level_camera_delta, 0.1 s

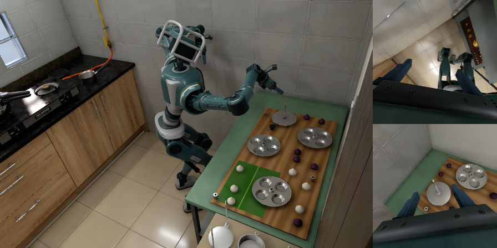R 415 882 1383, 70 70 16, 23 -1 -97, 80. L 4 877 1861, 0 100 0, 28 0 -96, 110. Base. Camera 1143, -7 61 79, 99 12 0

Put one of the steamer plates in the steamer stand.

R517508482500495500500 L500500500 B500500500
